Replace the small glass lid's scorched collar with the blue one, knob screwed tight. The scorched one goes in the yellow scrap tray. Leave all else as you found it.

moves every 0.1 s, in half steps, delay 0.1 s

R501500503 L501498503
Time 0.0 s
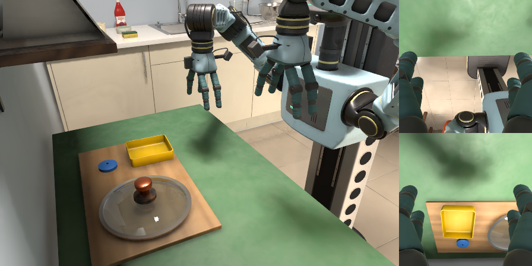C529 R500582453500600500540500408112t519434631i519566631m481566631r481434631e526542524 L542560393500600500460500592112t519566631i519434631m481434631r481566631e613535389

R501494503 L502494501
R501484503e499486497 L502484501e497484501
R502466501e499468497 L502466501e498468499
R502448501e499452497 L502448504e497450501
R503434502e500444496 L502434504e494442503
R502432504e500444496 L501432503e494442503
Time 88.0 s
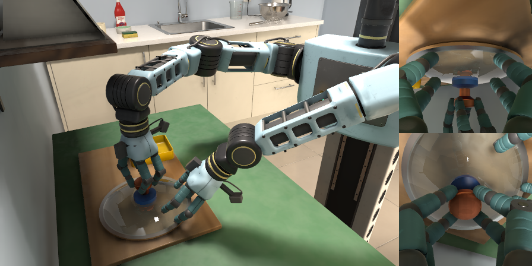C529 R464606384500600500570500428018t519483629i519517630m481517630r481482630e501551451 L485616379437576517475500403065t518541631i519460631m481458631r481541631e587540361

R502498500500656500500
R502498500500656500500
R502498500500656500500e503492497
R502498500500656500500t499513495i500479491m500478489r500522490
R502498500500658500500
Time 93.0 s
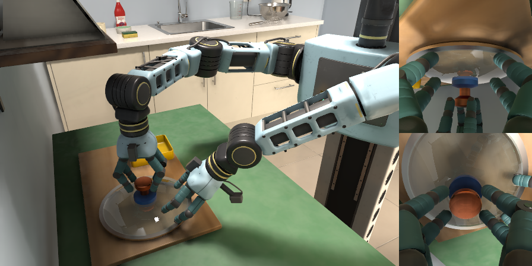C529 R464606384501600500599499511037t518473631i519526631m481526631r481473631e501552451 L485616379437576516475500403065t518541631i519460631m481458631r481541631e587540361

R500500500500362500500t500505500i500494500m500495500r500506500
R500500500500400500500t500505500i500494500m500495500r500506500
R500500500500448500500t500501500i500498500m500499500r500502500
R500500500500492500500t500506498i500491497m500490497r500510497
R502500500500540500500t500512495i500481492m500480492r500521491
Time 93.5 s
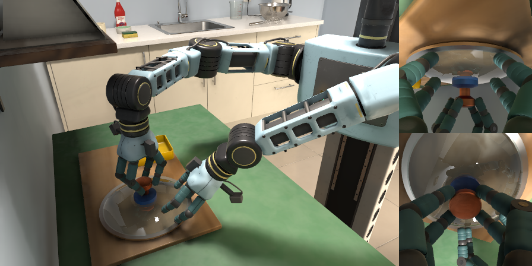C529 R464606384500600501565499576024t518480631i519520631m481520631r481479632e501553451 L485616379437576516475500403065t518541631i519460631m481458631r481541631e587540361

R502500500500588500500t500514494i500477490m500477490r500524489
R502498500500626500500t500510496i500484493m500483493r500518492e501496496
R502498500500646500500t500510497i500483493m500482493r500520492
R500498498502654500500t500512496i500479491m500478491r500523490
R500498498502656500500t500514495i500476489m500475489r500526488e506492491
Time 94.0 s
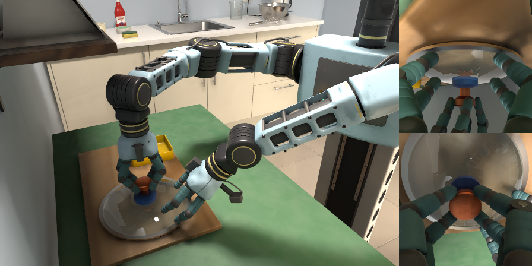C529 R464607384501600500598499518018t519482630i519517630m481518630r481482631e501553451 L485616379437576517475500403065t518541631i519460631m481458631r481541631e587540361

R500498500500656500500t500515494i500476488m500474488r500527487
R502498500500656500500t499513495i500477489m500476489r500525488
R502498500500656500500i500478490m500477490r500524489
R502498500500656500500t499511496i500479491m500478491r500523490e502494499
R502498500500656500500i500480491m500479491r500522490
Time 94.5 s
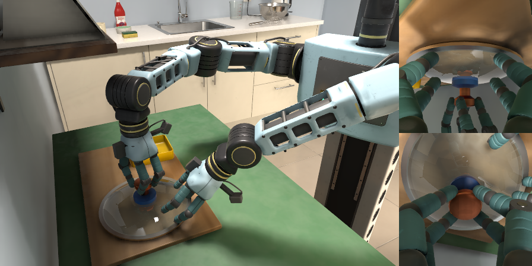C529 R464607384501600500562499422017t519483629i519516630m481517630r481482630e501552452 L485616379437576517475500403065t518541631i519460631m481458631r481541631e587540361

R502498500500656500500t499510496m500480491
R502498500500656500500i500481492r500521491e501494494
R500498500500656500500
R502498500500656500500
R502498500500658500500e503490495
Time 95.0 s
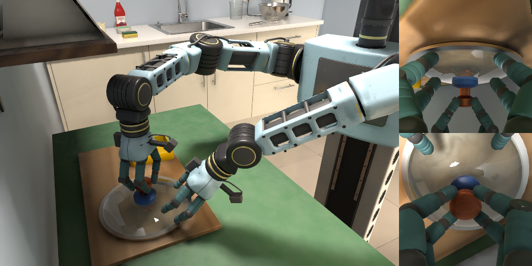C529 R464607384500600499460499408017t519483630i519517630m481517630r481482631e501550452 L485616379437576517475500403065t518541631i519460631m481458631r481541631e587540361

R502498500500658500500
R502498500500656500500
R502498500498656500500e502492499
R502498500498656500500
R502498500500656500500
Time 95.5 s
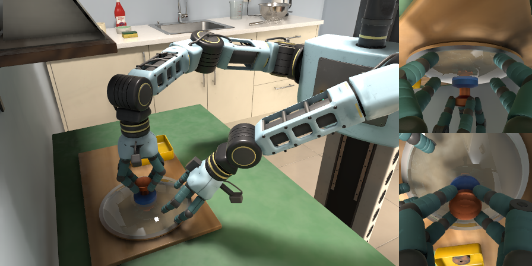C529 R464607384500600499400499493017t519483630i519517630m481518630r481482631e502549452 L485616379437576517475500403065t518541631i519460631m481458631r481541631e587540361

R502498500500656500500e504492491
R502498500500656500500
R502498500500656500500
R502498500500656500500e506492491
R502498500500656500500
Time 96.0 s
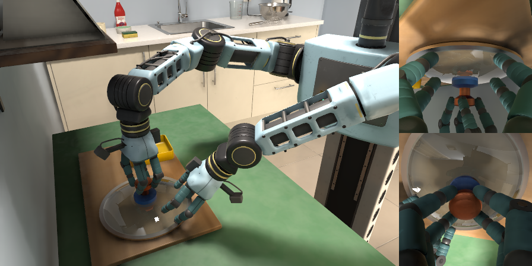C529 R464607384500600500447500585017t519483630i519517630m481518630r481482631e502547451 L485616379437576517475500403065t518541631i519460631m481458631r481541631e587540361

R502498499500636500500t500505498i500490496m500489496r500511496
R500498498500600500500t500501500i500501500m500501500r500500501
R500498498500558500500t500498500i500502500m500502500r500498500
R500498500500528500500t500496500i500504500m500504500r500496500
Rt500493500i500507500m500506500r500493499
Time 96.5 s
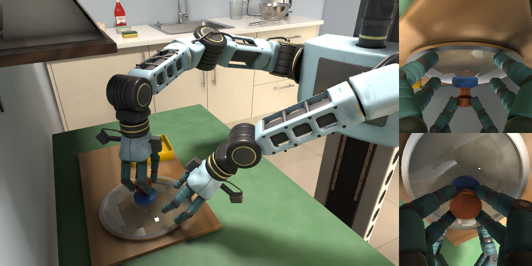C529 R464607384500600500520500598021t519481630i519519630m481520631r481480631e503546450 L485616379437576517475500403065t518541631i519460631m481458631r481541631e587540361

Rt499492501i500508500m500507500r500492499
R502500500t499495501m500505500r500495500
Ri500503500m500502500
hold
R500500500500492500500
R500500500500450502500e500498498
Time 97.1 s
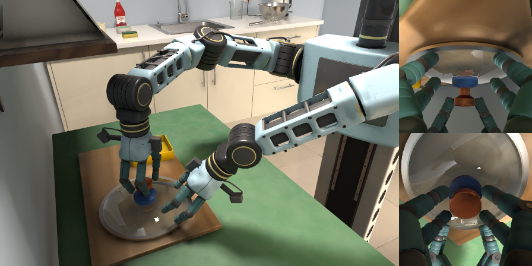C529 R465606384500600500523500597037t518474631i519527630m481527631r481473631e503546450 L485616379437576516475500403065t518541631i519460631m481458631r481541631e587540361

R500500500500402502500
R502500500500366500500
R502500500500348500500
R502500500500342500500e496508501
R500500500500340500500
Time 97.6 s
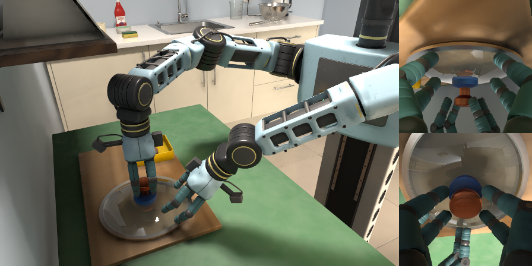C529 R464606384499600500462500592037t518474631i519527630m481527631r481473631e502547451 L485616379437576516475500403065t518541631i519460631m481458631r481541631e587540361

R500500500500340500500
R500500500500342500500e499508498
R502500500500342500500
R502500500500340500500
R502500500500340500500
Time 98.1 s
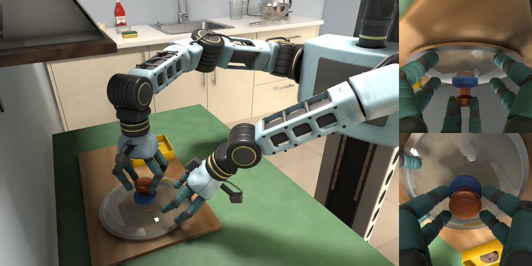C529 R464606384500600499400500507037t518474631i519527630m481527631r481473631e502548452 L485616379437576516475500403065t518541631i519460631m481458631r481541631e587540361

R500502500500340500500e498512493
R500502500500342500500
R500500500500340500500
R500500500500340500500e501506494
R500500500500340500500
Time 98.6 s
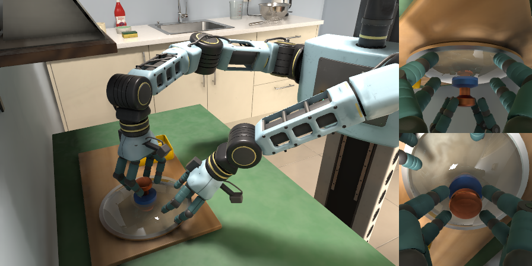C529 R464606384500600499449499414037t518474631i519527630m481527631r481473631e501550452 L485616379437576516475500403065t518541631i519460631m481458631r481541631e587540361

R500500498502340500500
R502500500502340500500e502506492
R502500499500340500500
R502500500500342500500
R500500500500342500500e501504494
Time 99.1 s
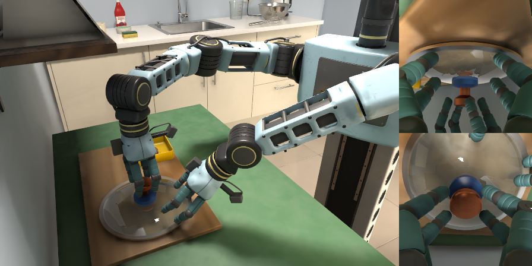C529 R464606384501600500555500416037t518474631i519527630m481527631r481473631e501551451 L485616379437576516475500403065t518541631i519460631m481458631r481541631e587540361

R502500500500342500500
R500500500500340500500
R502500500500340500500t500505500i500495500m500495500r500506500
R500500500500340500500t500511500i500489500m500489500r500512500e502500499
R502500500500346500500t500511500m500489500
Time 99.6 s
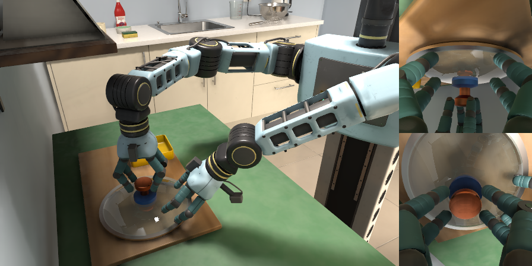C529 R464606384500600501599499511035t518475631i519526631m481526631r481474631e501553451 L485616379437576516475500403065t518541631i519460631m481458631r481541631e587540361

R500502498500380502500t500503499i500496499m500495499r500505499
R502502499500420500500t500510495i500483493m500482492r500519491
R502504500500458500500t500520489i500469483m500468482r500534481
Rt500525486i500463477m500462476r500539475
Rt500523488i500465479r500537477
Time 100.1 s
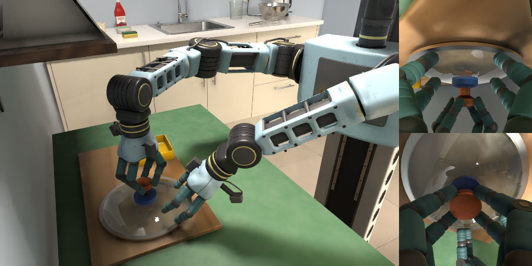C529 R464607384500600501563500578017t519483629i519517629m481517630r481482630e501553451 L485616379437576516475500403065t518541631i519460631m481458631r481541631e587540361

Rt499522489m500464478
Rt499520491i500469482m500467481r500533480
R500498498t499514494i500477488m500475487r500526487
hold
hold
hold
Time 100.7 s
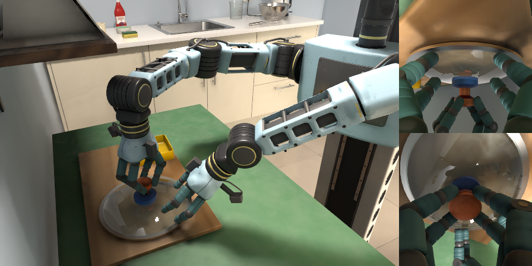C529 R464607384500600501561499579015t520484629i519516629m481517630r481483630e501553451 L485616379437576516475500403065t518541631i519460631m481458631r481541631e587540361

R502498500500544502500
R502498500500588502500
R502498500500624500500e502496499
R500500500500636500500t499516493i500474487m500473486r500528485
R500500500500640500500t499518492i500471484m500469483r500532482
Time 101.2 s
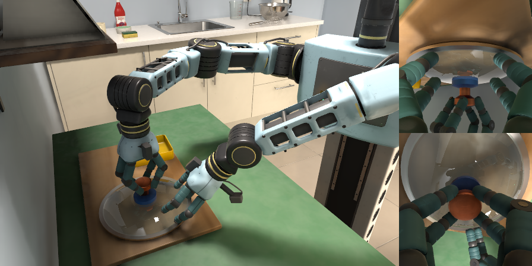C529 R464607384500600500585500552015t520484629i519516629m481517629r481483630e501553452 L485616379437576516475500403065t518541631i519460631m481458631r481541631e587540361

R500500500500642500500t499521490i500467481m500466480r500535479
R500500500500642500500t499522489i500466479m500464478r500536477e502496492
R502500500500642500500
R502500500502642500500
R502500500500642500500e501492494
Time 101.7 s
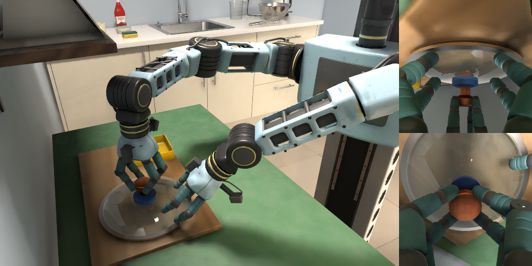C529 R464607384500600500591500459014t520485629i519516629m481516629r481483630e501552452 L485616379437576516475500403065t518541631i519460631m481458631r481541631e587540361

R500500500500642498500
R500500500500642500500
R500500500500642500500
R500500500500638500500
R501500502500618498500e503494497
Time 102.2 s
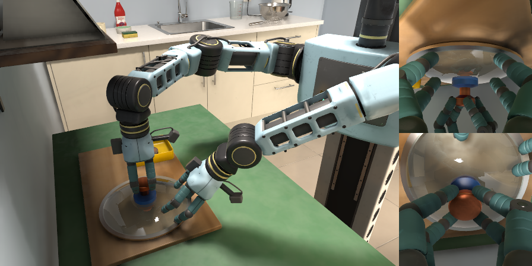C529 R464607384500600500516500401014t520485629i519515629m481516629r481483630e501551452 L485616379437576517475500403065t518541631i519460631m481458631r481541631e587540361

R501500502500596498500
R502500500500578500500
R502500500500568500500
R500500500500566500500
R500500500500564500500
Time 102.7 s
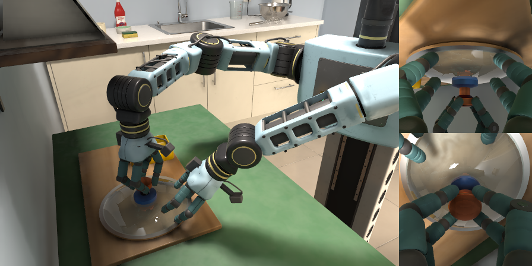C529 R464607384500600499449500414014t520485629i519515629m481516629r481483630e501550452 L485616379437576517475500403065t518541631i519460631m481458631r481541631e587540361

R500500500500564500500
R502500500500564500500
R502500500500566500500
R502500500500566500500e503494497
R502500500500566500500
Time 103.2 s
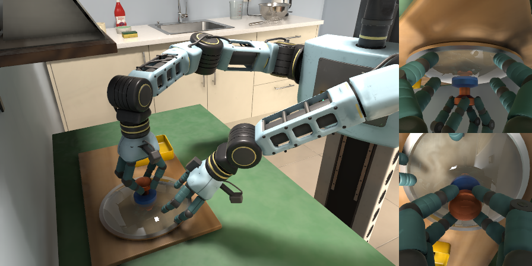C529 R464607384500600500417500444014t520485628i519515629m481516629r481483630e501550452 L485616379437576517475500403065t518541631i519460631m481458631r481541631e587540361

R502500500498566500500
R502500500499566498500
R500500500499564498500
R500500498500552500500
R500500498500540500500
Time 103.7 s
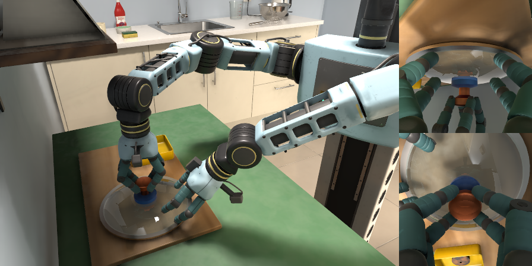C529 R464607385500600499401500486014t520485629i519515629m481516629r481483630e501549452 L485616379438576517474500403065t518541631i519460631m481458631r481541631e587540361

R502500499500530500500
R502500499500526500500
R500500500500500500500
hold
hold
